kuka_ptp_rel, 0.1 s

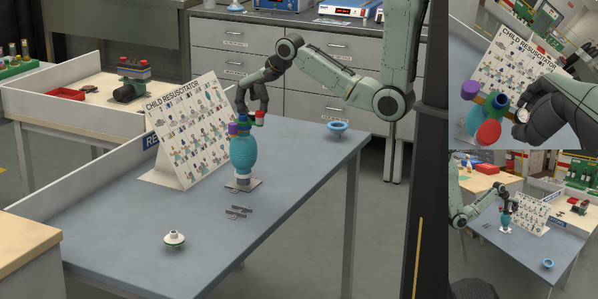R joints -15 -6 122 -4 -79 7, 507 122 223, 0 1 -100, 99 14 0, 38, tips 19 26 149, 31 83 151, 8 83 150, -13 50 70. Torso joints 771. Base. Camera -982 1617 994, 68 -62 -39, -68 -73 -2

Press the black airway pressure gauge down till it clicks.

PTP_REL {A1 -0.01, A2 0.02, A3 0.11, A4 0.00, A5 -0.13, A6 -0.01}
GRIP(37.8)
SET_thumb({thumb_x 0.0, thumb_y 1.3, thumb_z 0.0})
SET_index({index_x -1.0, index_y -0.5, index_z -1.0})
SET_ring({ring_x 0.0, ring_y -0.5, ring_z 1.4})
